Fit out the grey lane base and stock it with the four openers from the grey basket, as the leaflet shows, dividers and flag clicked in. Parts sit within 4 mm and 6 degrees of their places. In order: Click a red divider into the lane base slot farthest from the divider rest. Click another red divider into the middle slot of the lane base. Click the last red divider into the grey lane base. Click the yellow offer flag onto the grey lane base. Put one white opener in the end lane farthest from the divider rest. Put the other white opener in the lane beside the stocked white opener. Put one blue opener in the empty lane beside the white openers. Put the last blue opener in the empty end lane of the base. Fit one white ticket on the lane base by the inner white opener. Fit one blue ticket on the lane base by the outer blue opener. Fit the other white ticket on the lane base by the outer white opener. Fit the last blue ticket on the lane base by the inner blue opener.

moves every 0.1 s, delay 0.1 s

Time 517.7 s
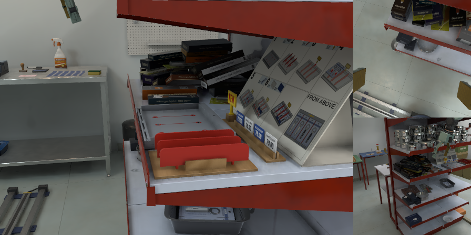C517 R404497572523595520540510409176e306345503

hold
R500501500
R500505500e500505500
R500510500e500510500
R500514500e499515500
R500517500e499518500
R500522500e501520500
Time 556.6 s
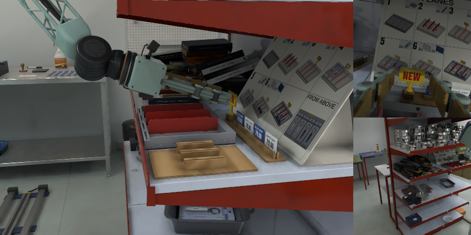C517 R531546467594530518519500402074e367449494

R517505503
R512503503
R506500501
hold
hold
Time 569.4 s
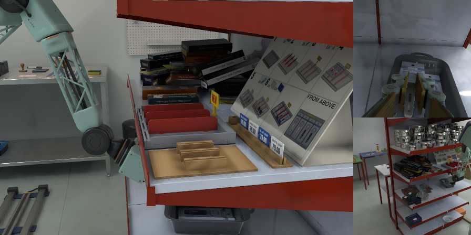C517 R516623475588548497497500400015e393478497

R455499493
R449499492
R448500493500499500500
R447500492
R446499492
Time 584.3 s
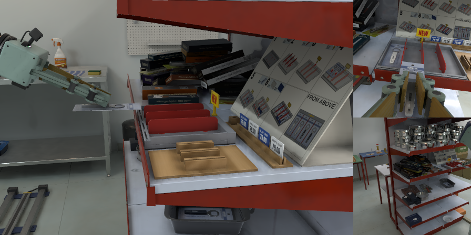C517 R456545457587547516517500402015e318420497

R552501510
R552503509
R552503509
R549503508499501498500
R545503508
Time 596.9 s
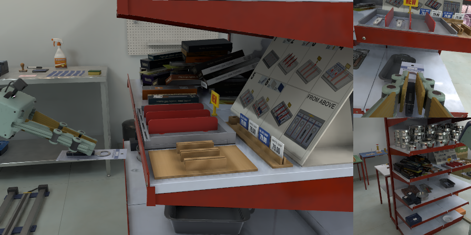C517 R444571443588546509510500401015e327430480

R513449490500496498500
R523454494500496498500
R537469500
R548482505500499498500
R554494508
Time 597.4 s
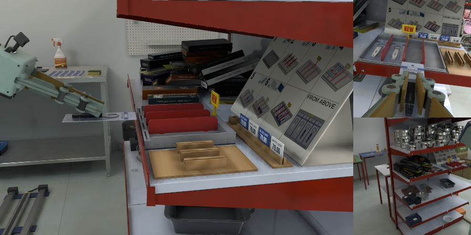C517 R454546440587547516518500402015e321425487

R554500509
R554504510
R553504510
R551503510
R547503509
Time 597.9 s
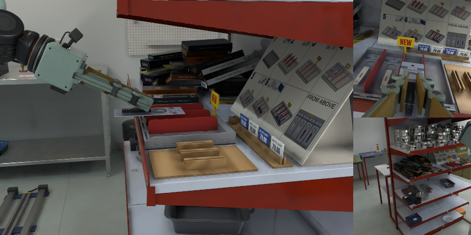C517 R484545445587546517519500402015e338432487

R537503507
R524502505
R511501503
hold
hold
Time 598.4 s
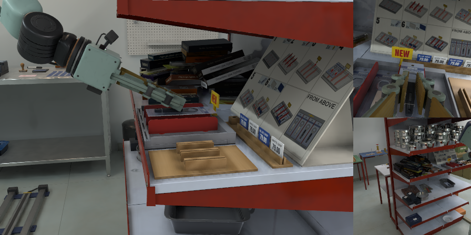C517 R501545448588545516518500402015e348438488

hold
R500500500
hold
R500502500500500502500
R501505500499500505500
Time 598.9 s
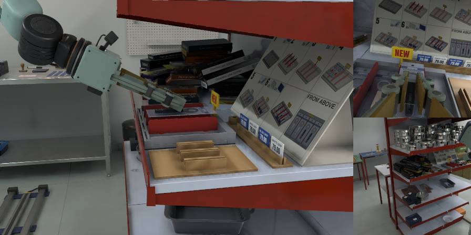C517 R501546448588545516518500402015e348438488

R502508501498500507500
R502509501498500508500
R501509500498500509500
R501509500499500509500
R502509500498500509500
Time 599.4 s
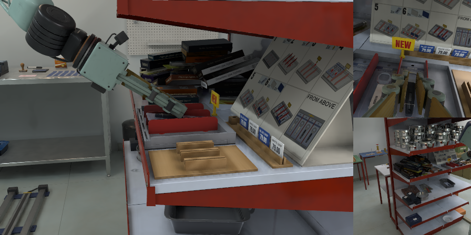C517 R502550448581557515518500402015e350439489

R502509501498500509500
R502508501498501509500
R502508499498501507500
R501506499499501505500
hold
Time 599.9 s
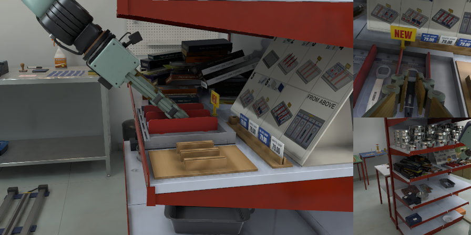C517 R503555448572569513518500402015e353440491

hold
hold
R500501500500500501510
R500501500500500501503
R500498501500500498500
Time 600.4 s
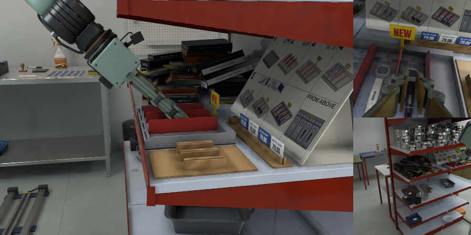C517 R503555448571570512518500402016e354441491

R500494501501500495500
R499489501502499491500
R499485500502499488500
R497483499502500486500
R493484498503501487500
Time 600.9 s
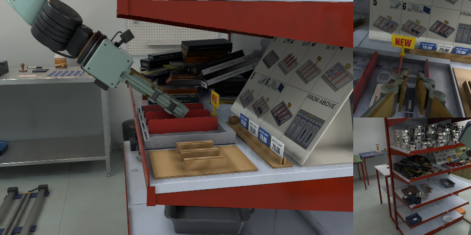C517 R503550449580558514518499402018e351439490

R486486497502502488500
R476491496501503492500
R467497495501504497505
R459500494501506499500
R454503494501507500500
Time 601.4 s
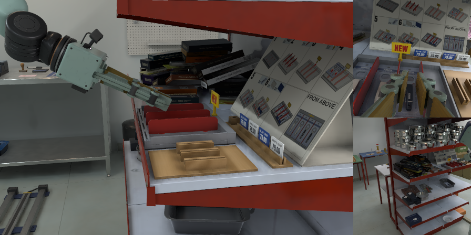C517 R490545446589545509511499401018e341433490

R450508494500507501500
R452516495500506502500
R460530498500505502500
R471542501501504502500
R484552504
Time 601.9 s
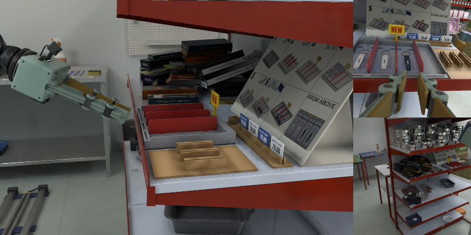C517 R465554443590544498498499400023e330426493

R492554505500500501500
R496555506
R497554507
R497554506
R497555506
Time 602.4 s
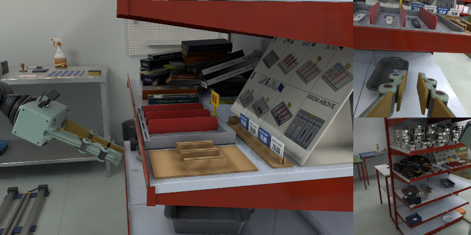C517 R461584446589545497497499400023e343438482

R498554506
R501552506
R509551508
R520547510
R532537510
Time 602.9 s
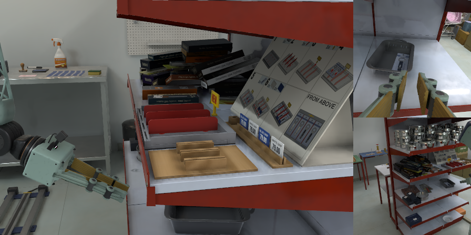C517 R464613450589545498498500400023e362458470

R541526510
R548515510
R552506510
R552500510
R552499510
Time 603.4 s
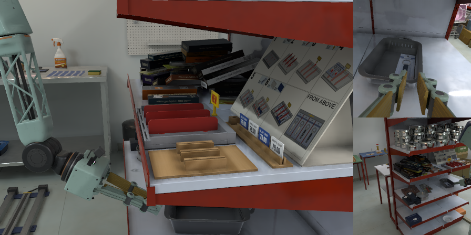C517 R489624456589545498498500400023e379473475

R550499509
R546498508
R534497506
R521498504
R509498501
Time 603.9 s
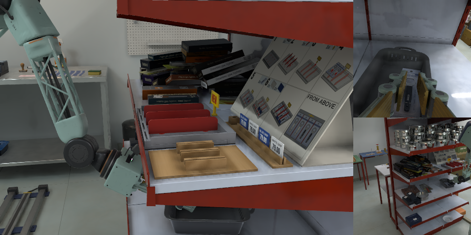C517 R512624460589546498498500400023e389479484

R503498500
hold
hold
R505505500
R510512500
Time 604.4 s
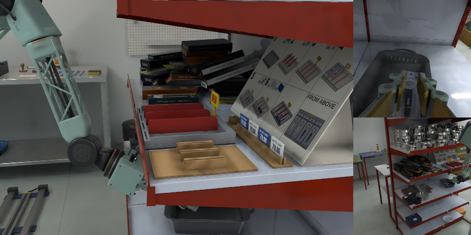C517 R514624460589545497497500400023e390480485

R514518500
R514519499
R512521499
R508520499
R503516500
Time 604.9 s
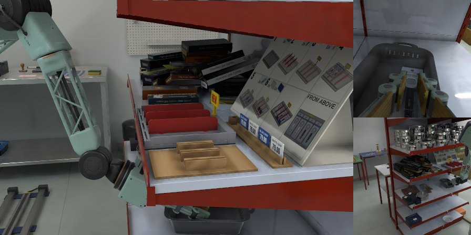C517 R521634460589546498498500400023e396489484

R500512500
R499506500
R500502500
hold
R500500500500500500476
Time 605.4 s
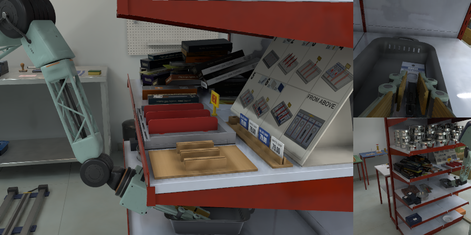C517 R521638460589545497497500400023e398494484

hold
hold
hold
hold
hold
R499490500
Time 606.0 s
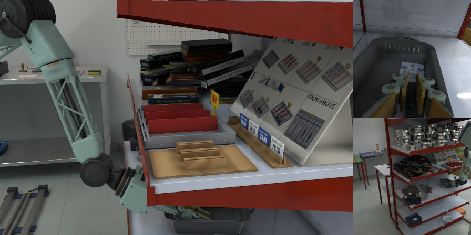C517 R521638460589545497497499400015e398494484

R498478500
R497468500
R496467499
R489474497
R480486495
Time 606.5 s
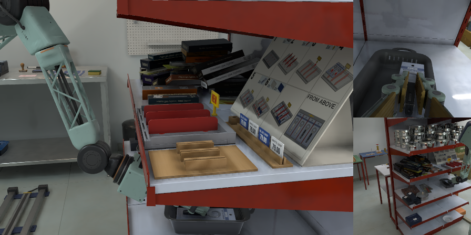C517 R520626460589545497497499400015e393484486

R469495491
R460498488
R453499486
R450500485
R448499485
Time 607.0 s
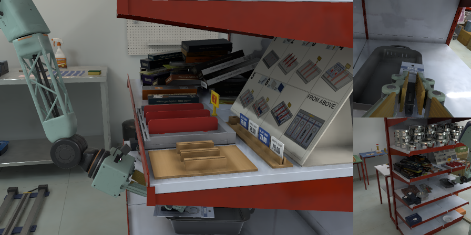C517 R501622455589545496497499400015e384476480

R448500485
R449500485
R449499485
R449497484
R450493483
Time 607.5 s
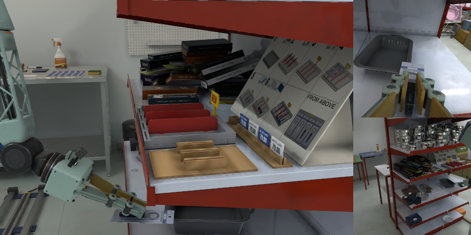C517 R472621446589545496497499400015e371469468

R454484482501498501500
R459474482501497501500
R469464482501496501500
R480456483500495500500
R490450485500495500500
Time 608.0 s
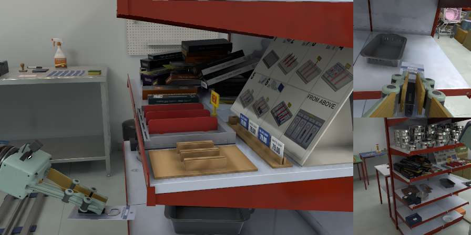C517 R449610437589545499499500400015e351458459

R498447487500495500500
R502446487500495500500
R503447487500496500500
R503447488500496499500
R504447489500496499500
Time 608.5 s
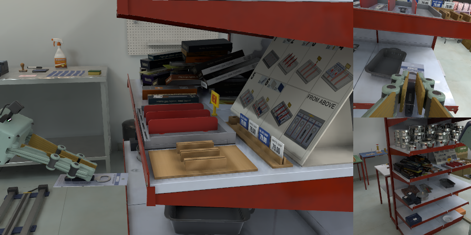C517 R447581429588546507508500400015e333440467

R504447488500496499500
R505448488500496499500
R513451490500496498500
R525457494500497498500
R538471499500498498500
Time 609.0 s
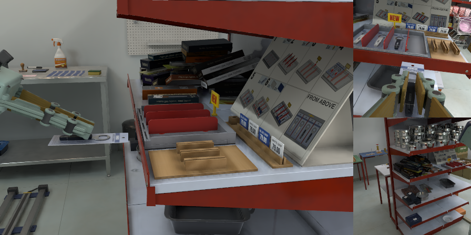C517 R450552423587546514516500401015e322430475

R548484504
R554496508
R554501510
R553502510
R553503510
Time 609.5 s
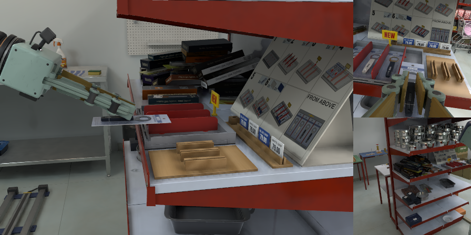C517 R476544425587546517519500402015e334435477

R551503510
R547503510
R536502507
R523502505
R510501503
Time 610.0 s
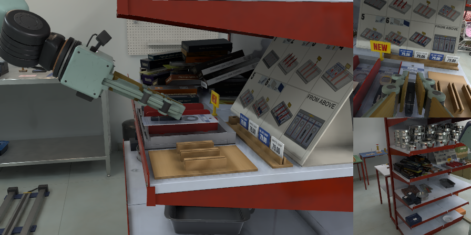C517 R502545430587546517519500402015e349444478

hold
R500501500
hold
hold
hold
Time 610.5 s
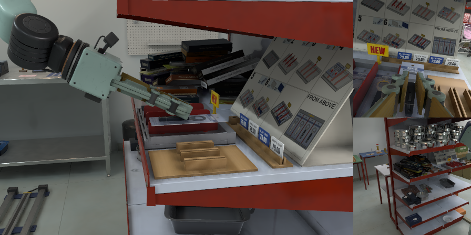C517 R505546431588545516518499402015e351445478

R500503500500499503500
R501506501499499506500
R502508501498500508500
R502509500498501509500
R501510500498501510500
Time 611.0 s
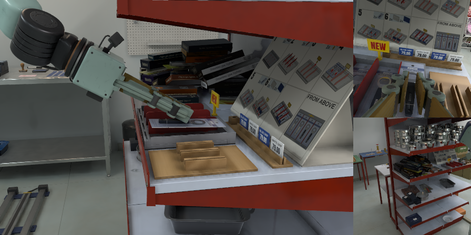C517 R505548431584551516519500402015e352445479

R502509500498500509500
R502509500498500509500
R502509500498500509500
R501508500498501508500
R501507500499501506500
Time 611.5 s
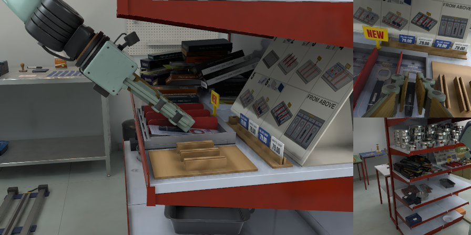C517 R506553431575565514519500402015e356447480

R501504500
R501502500499500502500
hold
hold
R500501500500500500510
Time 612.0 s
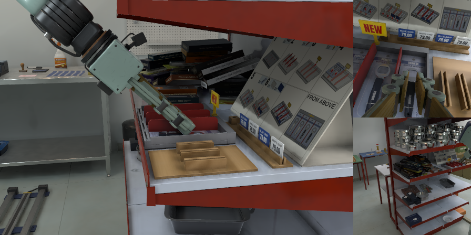C517 R506555431571570513518499402015e357448481

R500501500500500500503
R500499500500500499500
R500493501501500497500
R500487501501500494500
R500481500502500490500
